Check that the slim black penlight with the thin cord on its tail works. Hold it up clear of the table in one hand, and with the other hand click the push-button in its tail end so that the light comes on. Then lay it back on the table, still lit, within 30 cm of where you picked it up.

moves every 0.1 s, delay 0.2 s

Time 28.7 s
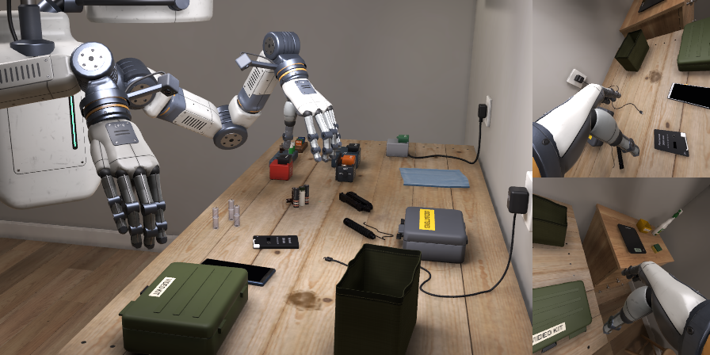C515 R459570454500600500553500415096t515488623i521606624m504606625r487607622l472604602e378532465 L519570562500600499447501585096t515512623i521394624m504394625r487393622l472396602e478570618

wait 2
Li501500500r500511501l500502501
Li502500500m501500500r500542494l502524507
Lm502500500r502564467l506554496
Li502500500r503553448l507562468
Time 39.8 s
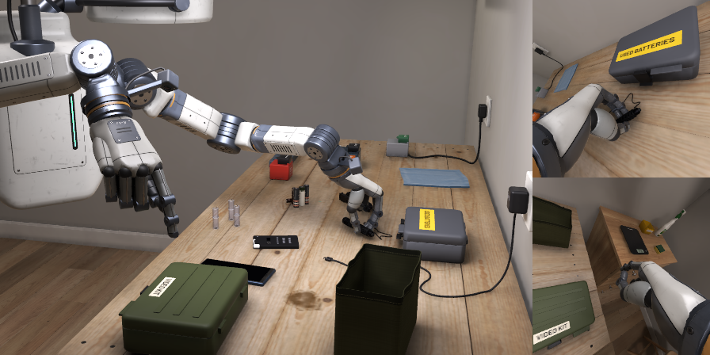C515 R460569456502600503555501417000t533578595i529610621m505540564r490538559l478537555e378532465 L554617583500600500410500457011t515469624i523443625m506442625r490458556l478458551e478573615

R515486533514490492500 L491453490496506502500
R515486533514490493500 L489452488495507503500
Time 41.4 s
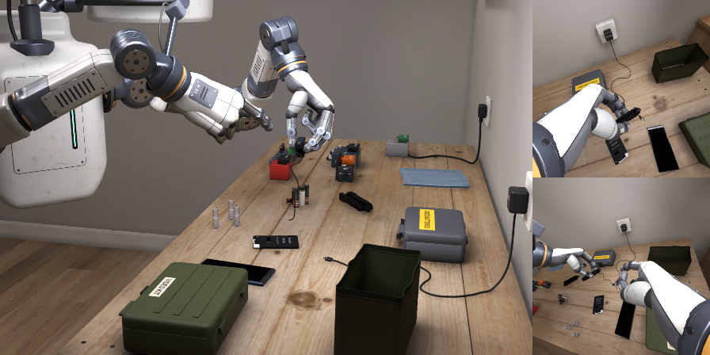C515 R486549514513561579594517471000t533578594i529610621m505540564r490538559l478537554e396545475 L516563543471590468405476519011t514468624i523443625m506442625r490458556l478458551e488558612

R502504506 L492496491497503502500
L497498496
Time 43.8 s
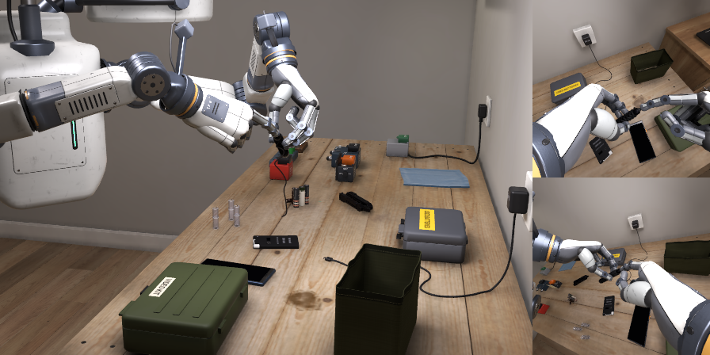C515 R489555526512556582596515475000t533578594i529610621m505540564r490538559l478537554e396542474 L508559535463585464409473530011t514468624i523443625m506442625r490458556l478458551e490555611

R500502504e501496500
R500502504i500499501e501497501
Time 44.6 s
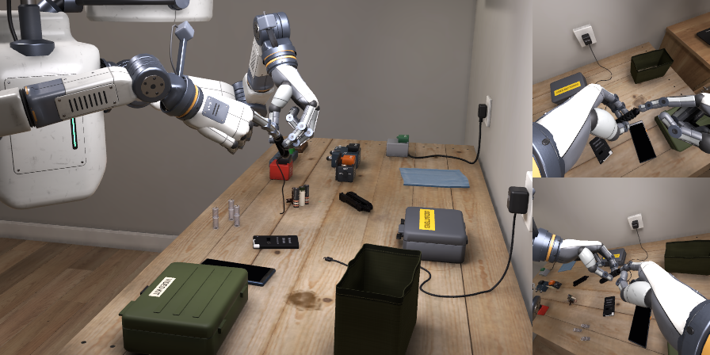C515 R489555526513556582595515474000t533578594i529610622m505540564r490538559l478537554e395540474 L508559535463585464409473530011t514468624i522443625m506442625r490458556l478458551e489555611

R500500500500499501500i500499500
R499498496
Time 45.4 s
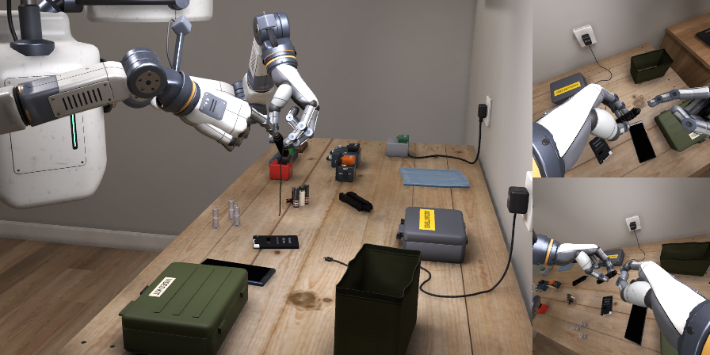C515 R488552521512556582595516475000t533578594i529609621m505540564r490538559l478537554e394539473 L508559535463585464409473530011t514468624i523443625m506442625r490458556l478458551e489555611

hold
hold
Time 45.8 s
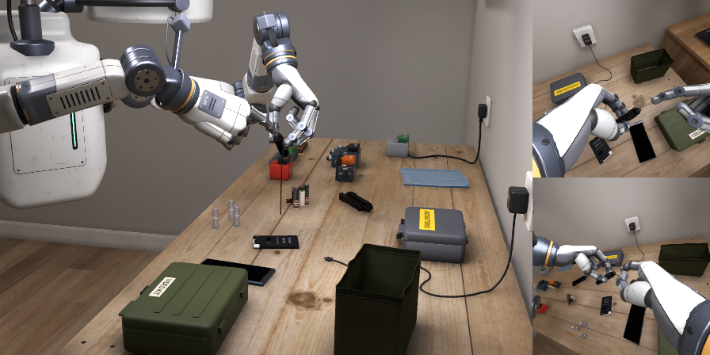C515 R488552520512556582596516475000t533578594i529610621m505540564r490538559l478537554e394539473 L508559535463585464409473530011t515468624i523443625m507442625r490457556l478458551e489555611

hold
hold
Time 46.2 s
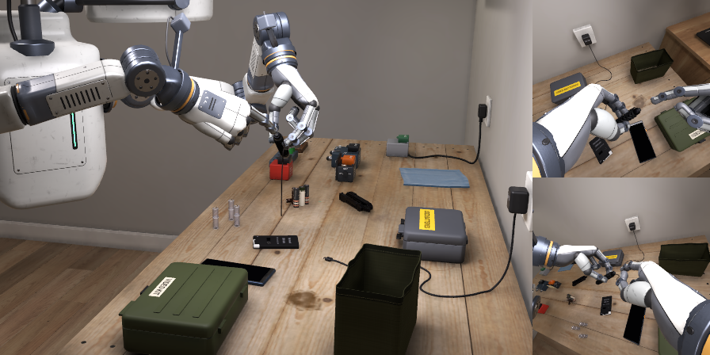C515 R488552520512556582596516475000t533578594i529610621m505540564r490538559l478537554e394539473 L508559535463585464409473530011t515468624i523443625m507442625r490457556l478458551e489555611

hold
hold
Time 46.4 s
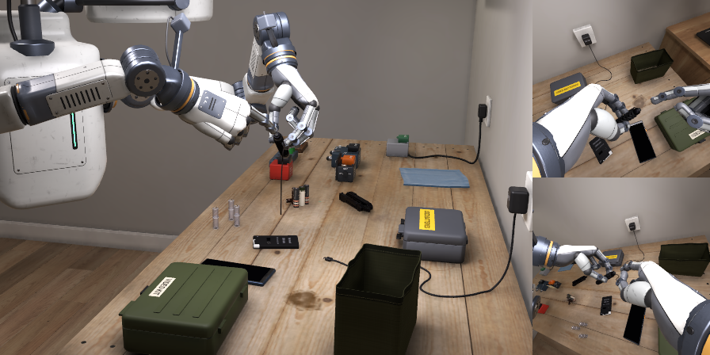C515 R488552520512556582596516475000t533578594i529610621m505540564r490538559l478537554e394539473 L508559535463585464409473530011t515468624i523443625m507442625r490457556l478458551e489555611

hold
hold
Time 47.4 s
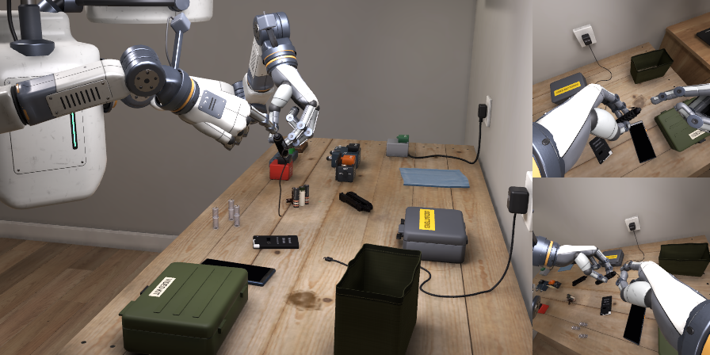C515 R488552520512556582596516475000t533578594i529610621m505540564r490538559l478537554e394539473 L508559535463585464409473530011t515468624i524443626m506442625r490457556l478458551e489555611

L501500501
R499498497 L504501503501498499500
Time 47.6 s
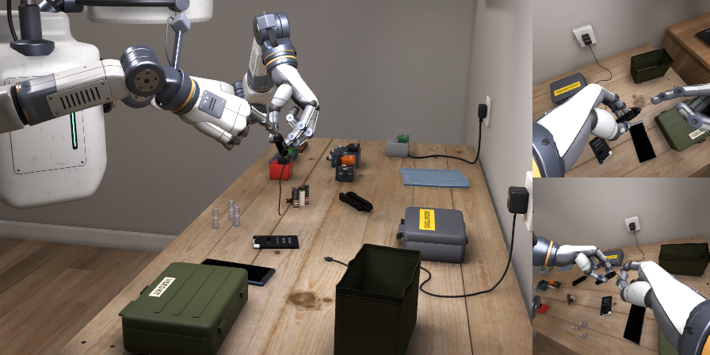C515 R488552520512556582596516475000t533578594i529610621m505540564r490538559l478537554e394539473 L508559535463585464409473530011t515468624i524443626m506442625r490457556l478458551e489555611

R499497494 L510504506503496499500
R498494488 L519508511505494498500
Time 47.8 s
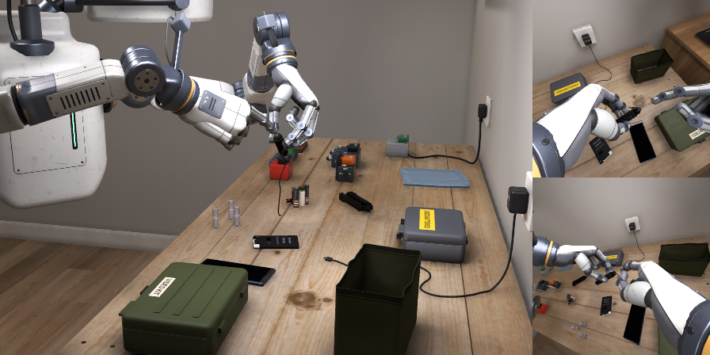C515 R488552520512556582596516475000t533578594i529610621m505540564r490538559l478537554e394539473 L508559535463585464409473530011t516468624i524443626m506442625r490457556l478458551e489555611

R497492483 L528512516507491497500
R497491481 L536514520509488496500
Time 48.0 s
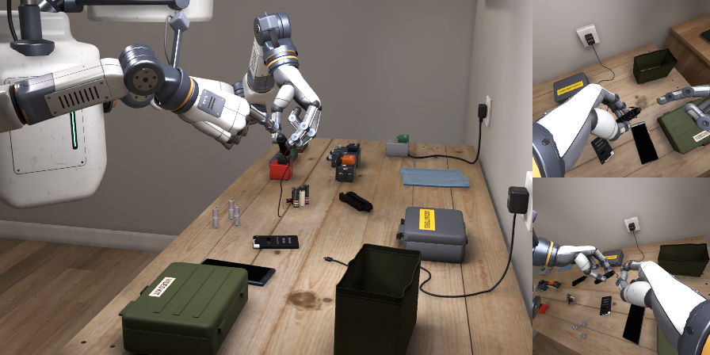C515 R488551519512556582596516475000t533578594i529610621m505540564r490538559l478537554e394539473 L510560537464586465408473527011t516468624i524443626m506442625r490457556l478458551e489555611

R497491482 L540516522510487495500
R498493487 L542517523511487494500
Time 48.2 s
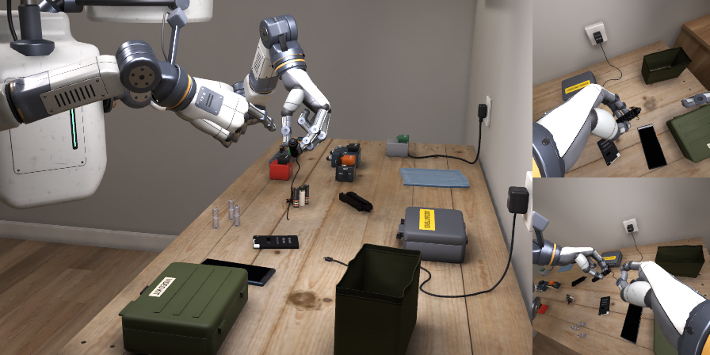C515 R487550515512556582595516475000t533578594i529610621m505540564r490538559l478537554e393538472 L516562540468589467406474520011t516468624i524443626m506442625r490457556l478458551e489556612

R499496492 L542517524511486494500
R500498496 L542518524511486494500
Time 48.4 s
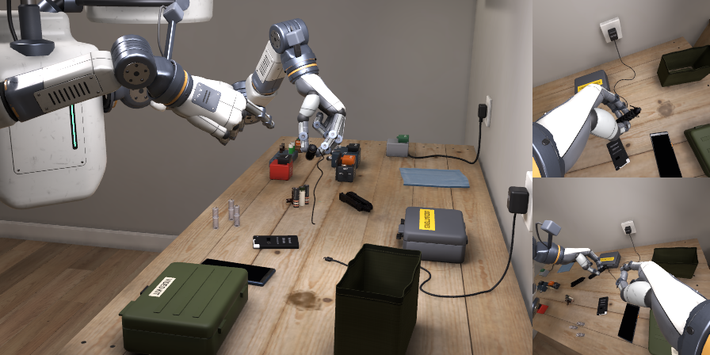C515 R486548511512556582595516475000t533578594i529610621m505540564r490538559l478537554e392538472 L525566545474592470403476509011t516468624i524443626m506442625r490457556l478458551e489555612

R500499499 L540518523510486494500
L535522524510487494500
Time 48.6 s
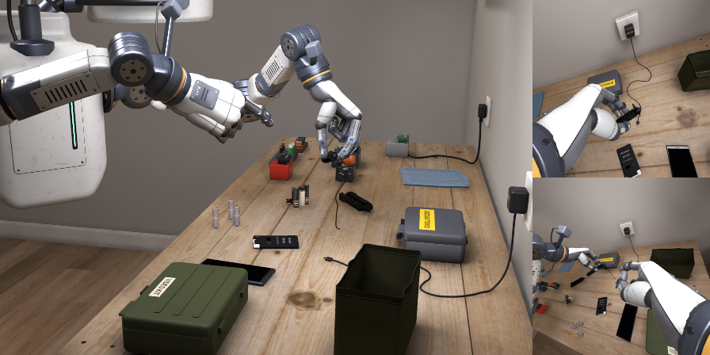C515 R486547509512556582595516475000t533578594i529610621m505540564r490538559l478537554e392537472 L535570550481595476402479497011t516468624i524443626m506442625r490457556l478458551e489554612

L528527524509488495500e499499502
L520535525508490495500e495508505
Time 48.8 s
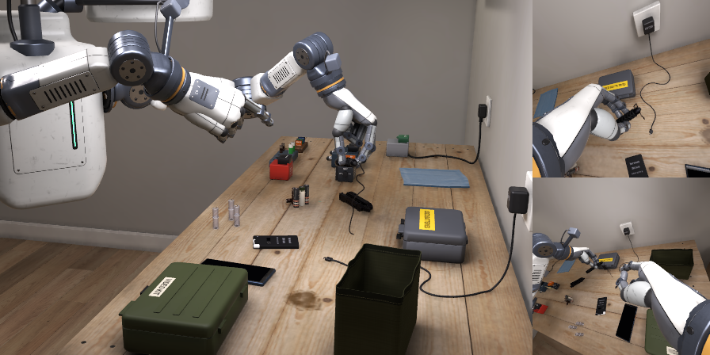C515 R486546509512556582595516475000t533578594i529610621m505540564r490538559l478537554e392537472 L544574556487597481402484485011t516468624i524443626m506442625r490457556l478458551e490552612

L513540526507491496500e492514507
L508542526506492496500e491516507
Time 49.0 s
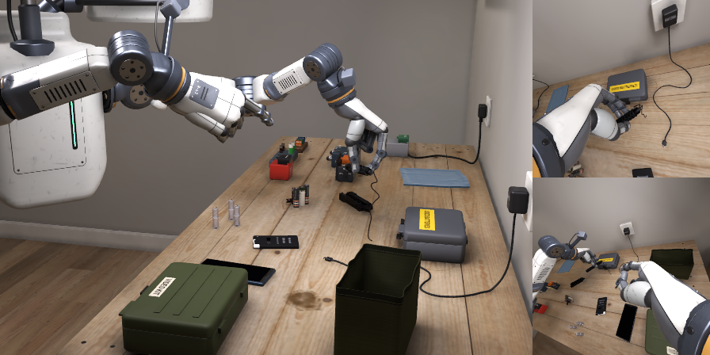C515 R486546509512556582595516475000t533578594i529610621m505540564r490538559l478537554e392537472 L550580561491599487404488475011t516468624i524443626m506442625r490457556l478458551e490552612

L506543526506492496500
L504542524505493497500
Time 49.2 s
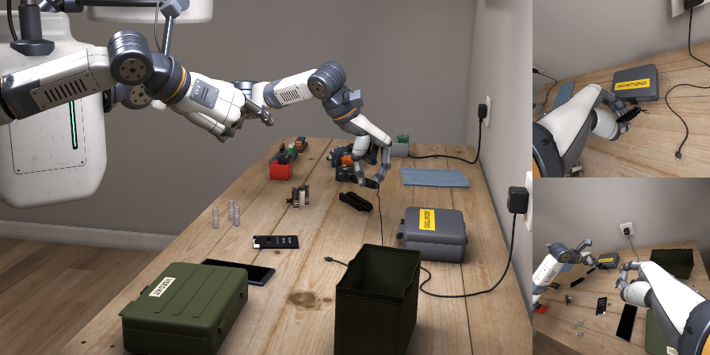C515 R486546509512556582595516475000t533578594i529610621m505540564r490538559l478537554e392537472 L554589567495600492405493468011t516468624i524443626m506442625r490457556l478458551e488555614

L502540522504495498500
L499536519502497499500
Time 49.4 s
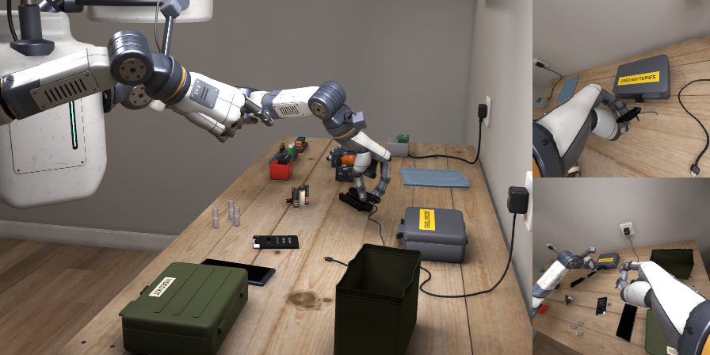C515 R486546509512556582595516475000t533578594i529610621m505540564r490538559l478537554e392537472 L555598573498600496407497462011t516468624i524443626m506442625r490457556l478458551e486558615

L496530515501498499500
L496522509e494506504
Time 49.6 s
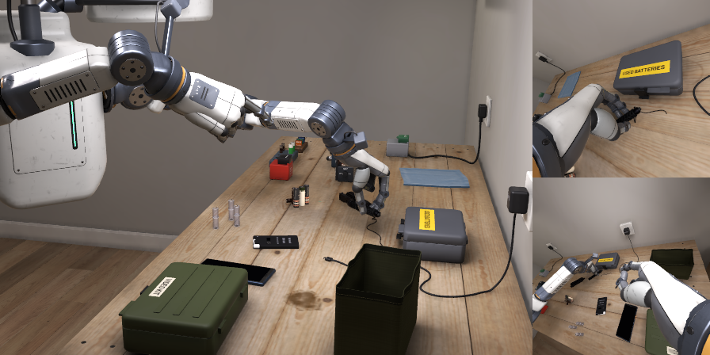C515 R486546509512556582595516475000t533578594i529610621m505540564r490538559l478537554e392537472 L556607578500600499409499459011t516468624i524443626m506442625r490457556l478458551e484562616

L497516505
L499509502t502475491i497512495m499512494
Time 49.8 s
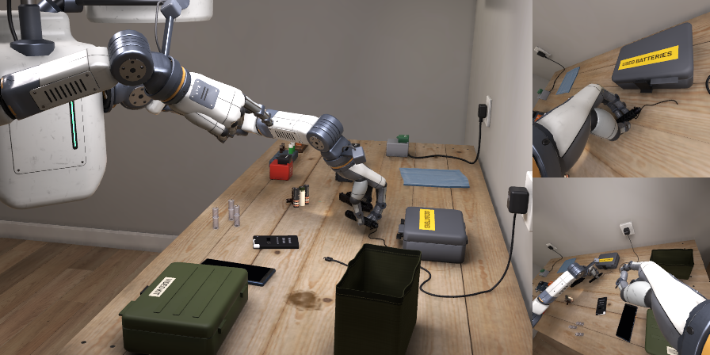C515 R486546509512556582595516475000t533578594i529610621m505540564r490538559l478537554e392537472 L555614582500600500410500457011t516468624i524443626m506442625r490457556l478458551e481565618

L500504501
L500501500
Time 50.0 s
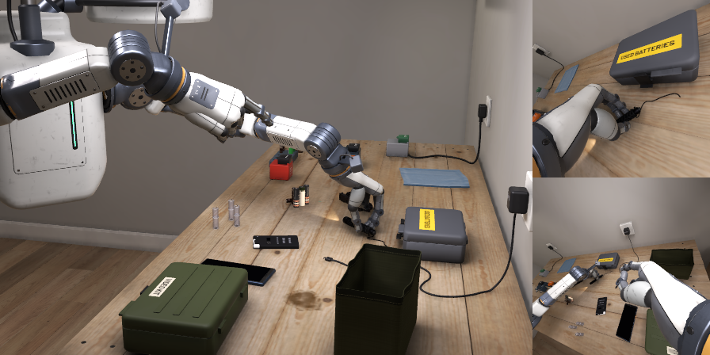C515 R486546509512556582595516475000t533578594i529610621m505540564r490538559l478537554e392537472 L555618583500600500410500457011t516468624i524443626m506442625r490457556l478458551e480565618

hold
hold
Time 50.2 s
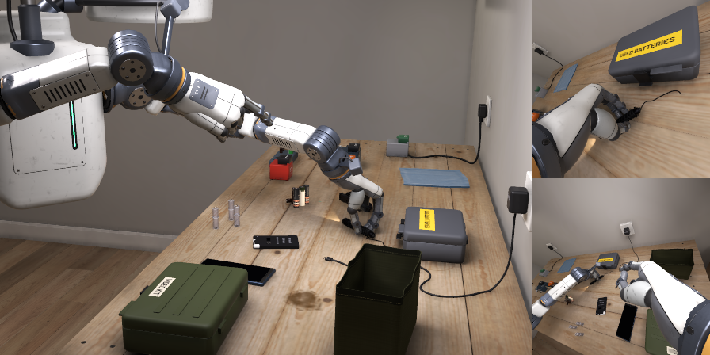C515 R486546509512556582595516475000t533578594i529610621m505540564r490538559l478537554e392537472 L555619583501600500410500457011t515468624i523443625m505443625r490457556l478458551e480566618

Lt501481494i499510496m500508496
Lt500493499i500503499m500503499
Lt500501500i500499500m500499500
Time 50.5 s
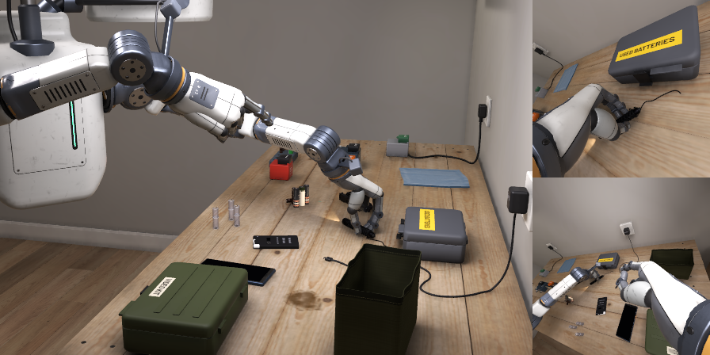C515 R486546509512556582595516475000t533578594i529610621m505540564r490538559l478537554e392537472 L555619583501600500410500457011t515468624i523443625m505443625r490457556l478458551e480566618

Lt500503500i500496500m500497500
Lt500504499i500495500m500495500
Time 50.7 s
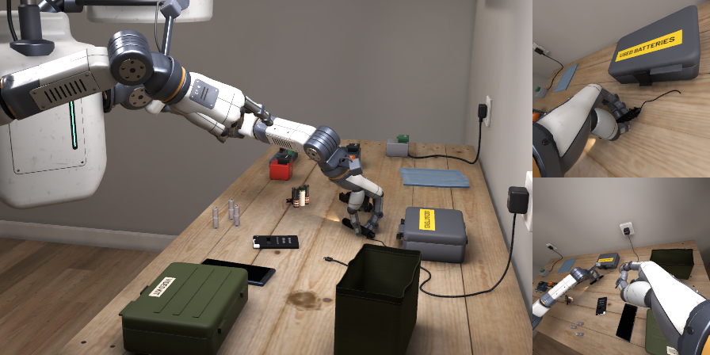C515 R486546509512556582595516475000t533578594i529610621m505540564r490538559l478537554e392537472 L555619583500600500410500457011t515469625i523443625m505443625r490457556l478458551e480566618

Lt500515499i500486500m500483500r500501502l501502503
Lt500525499i500474500m500476500r500502506l500501503
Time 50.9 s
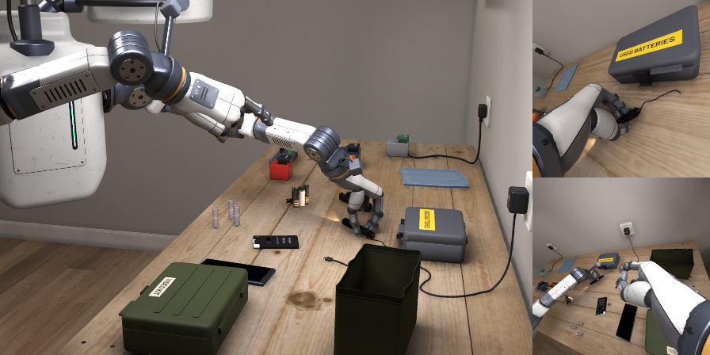C515 R486546509512556582595516475000t533578594i529610621m505540564r490538559l478537554e392537472 L555619583500600500410500457015t515471625i523441625m505441625r490457556l478458551e480566618

Lt500525500i500475501m500473500r500501505l500501504
Lt500515500i500480500m501481500r500501503l500501502
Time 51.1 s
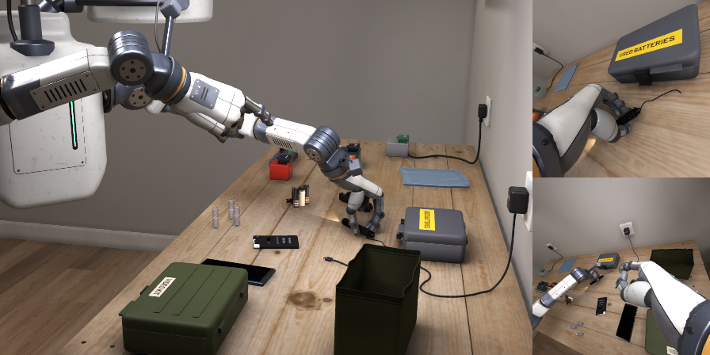C515 R486546509512556582595516475000t533578594i529610621m505540564r490538559l478537554e392537472 L555619583500600500410500457024t515475624i523436625m505436625r490458557l478458551e480566618

Lr500500502l501503504
Lr500500502l501501504
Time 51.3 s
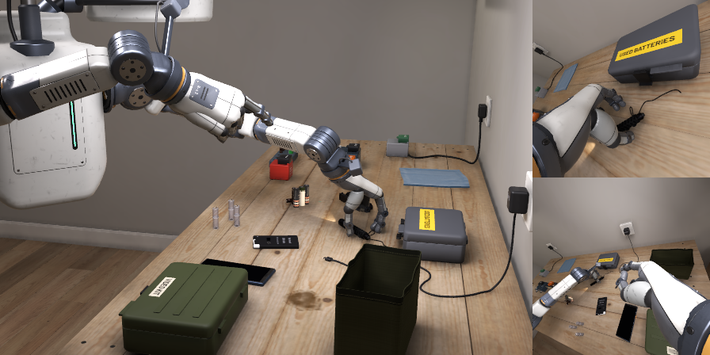C515 R486546509512556582595516475000t533578594i529610621m505540564r490538559l478537554e392537472 L555619583500600500410500457060t515493624i523418626m505418625r490459561l478459554e480566618

Lr500500502l501501504
Lr500500502l500500502
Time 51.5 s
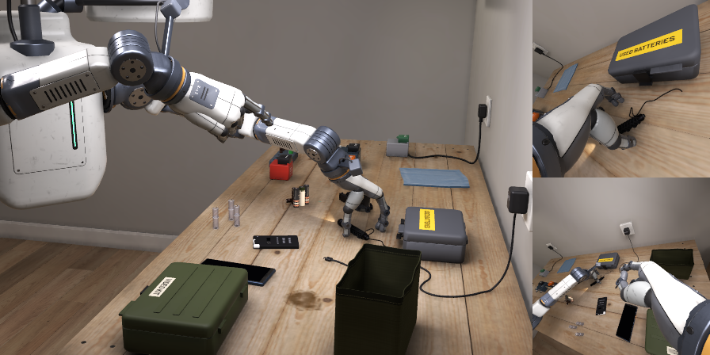C515 R486546509512556582595516475000t533578594i529610621m505540564r490538559l478537554e392537472 L555619583500600500410500457074t515498624i523409626m506409625r490459562l478460556e480566618

Lr500500502l500500501
L500499500r500500502
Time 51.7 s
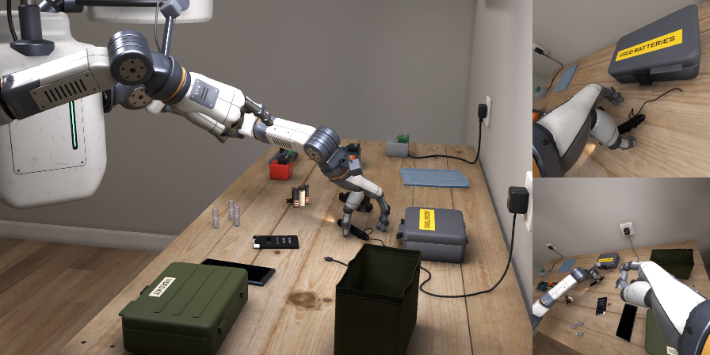C515 R486546509512556582595516475000t533578594i529610621m505540564r490538559l478537554e392537472 L555619583500600500410500457075t515498624i523408626m506408625r490459564l479461559e480566618

L500498500
L500497500
L500494500
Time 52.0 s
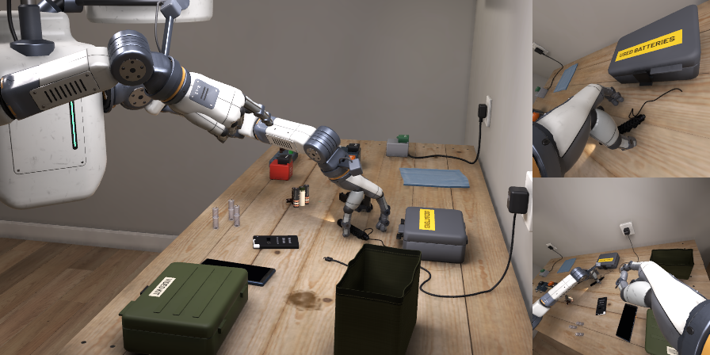C515 R486546509512556582595516475000t533578594i529610621m505540564r490538559l478537554e392537472 L555619583500600500410500457075t515498624i523408626m506408625r490459565l478461559e480566618

L500489500
L498481500
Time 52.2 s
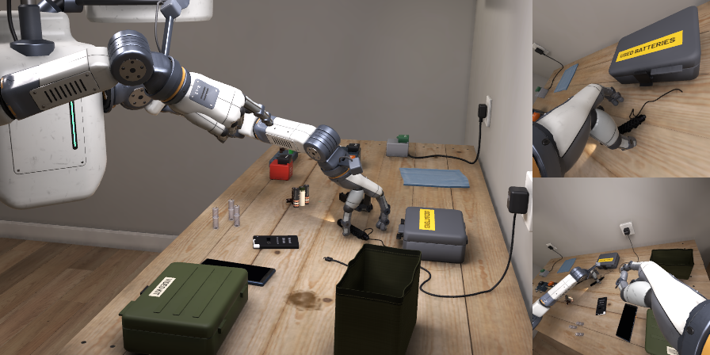C515 R486546509512556582595516475000t533578594i529610621m505540564r490538559l478537554e392537472 L555618583500600500410500457075t515498624i523408626m506408625r490459566l479461560e480565618

L495472500
L491463501
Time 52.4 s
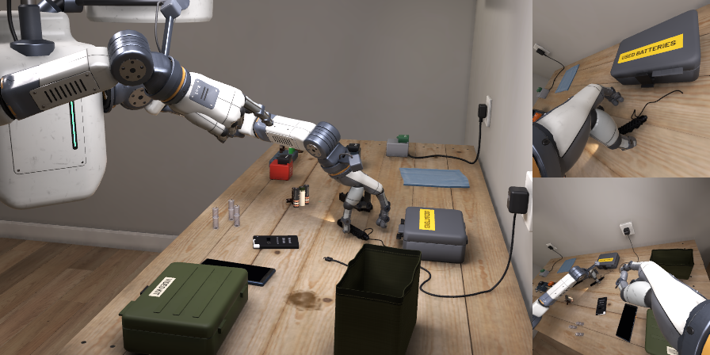C515 R486546509512556582595516475000t533578594i529610621m505540564r490538559l478537554e392537472 L555616583501600500410500457075t515498624i523408626m506408625r490459566l479461560e480565619

L487457502
L485458503
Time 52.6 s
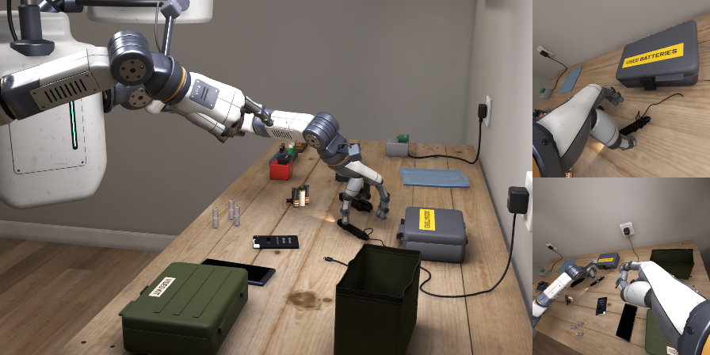C515 R486546509512556582595516475000t533578594i529610621m505540564r490538559l478537554e392537472 L554610583501600500410501457075t515498624i523408626m506408625r490459566l479461560e480565619

L485463503
L489474501e501495502
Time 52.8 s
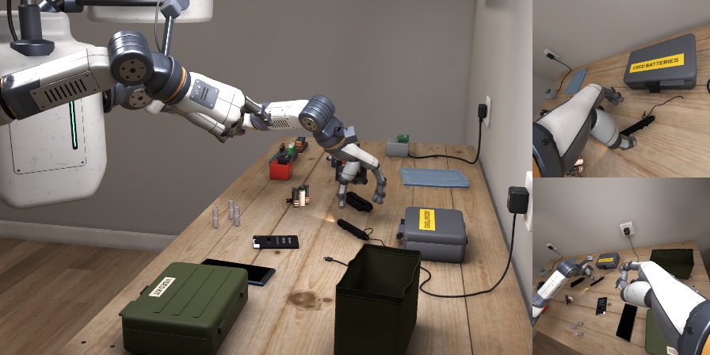C515 R486546509512556582595516475000t533578594i529610621m505540564r490538559l478537554e392537472 L551600583501600500410501457075t515498624i523408626m506408625r490459566l479461560e479564620

L494484500
L497492500
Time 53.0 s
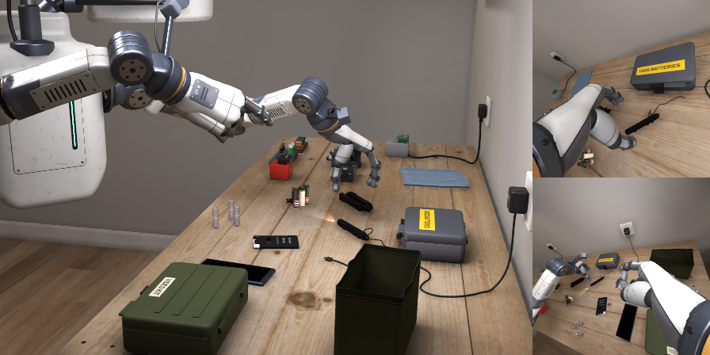C515 R486546509512556582595516475000t533578594i529610621m505540564r490538559l478537554e392537472 L547592584501600500410501457075t515498624i523408626m506408625r490459566l479461560e479564621

L499498500
hold
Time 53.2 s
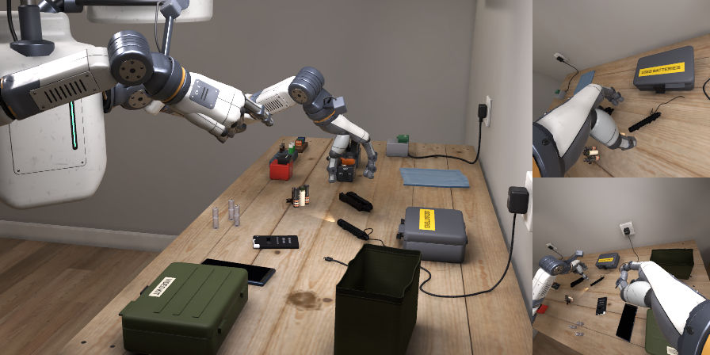C515 R486546509512556582595516475000t533578594i529610621m505540564r490538559l478537554e392537472 L546588584501600500410501457075t515498624i523408626m506408625r490459566l479461560e479563621

hold
hold
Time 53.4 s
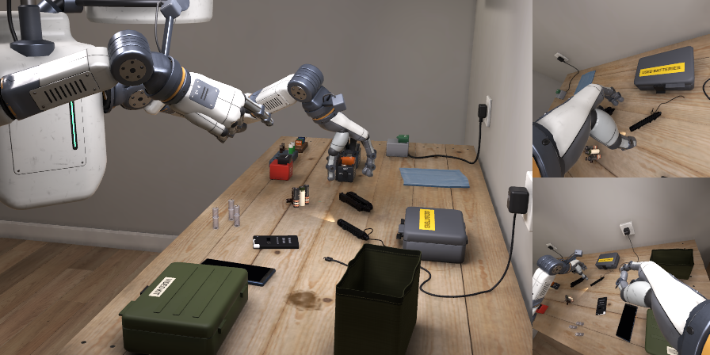C515 R486546509512556582595516475000t533578594i529610621m505540564r490538559l478537554e392537472 L546588584501600500410501457075t515498624i523408626m506408625r490459566l479461560e479563621

hold
hold
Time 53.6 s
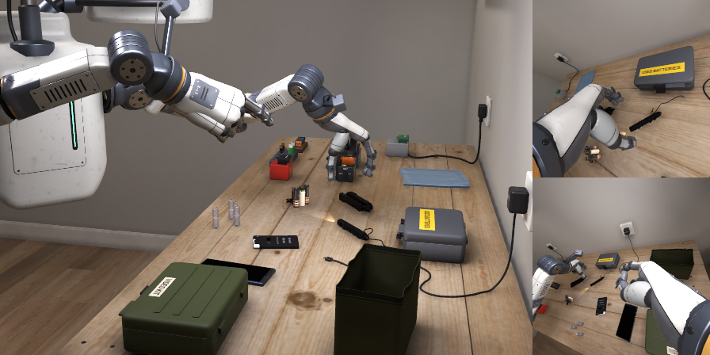C515 R486546509512556582595516475000t533578594i529610621m505540564r490538559l478537554e392537472 L546588584500600500410500457075t515498624i523408626m506408625r490459566l479461560e479563621

hold
hold
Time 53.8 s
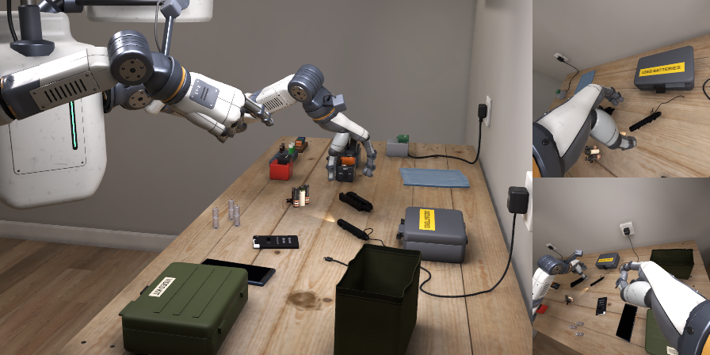C515 R486546509512556582595516475000t533578594i529610621m505540564r490538559l478537554e392537472 L546588584500600500410500457075t515498624i523408626m506408625r490459566l479461560e479563621

hold
hold
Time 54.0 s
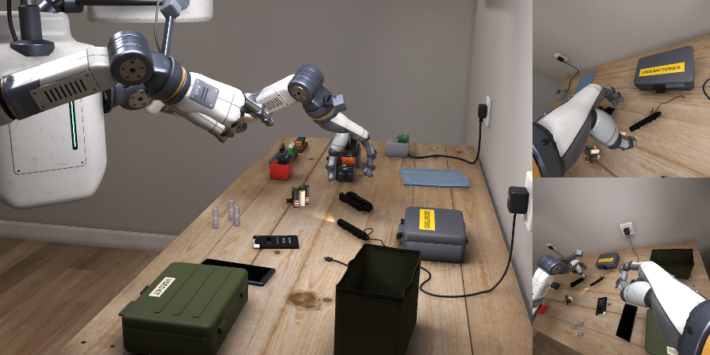C515 R486546509512556582595516475000t533578594i529610621m505540564r490538559l478537554e392537472 L546588584500600500410500457075t515498624i523408626m506408625r490459566l479461560e479563621

done
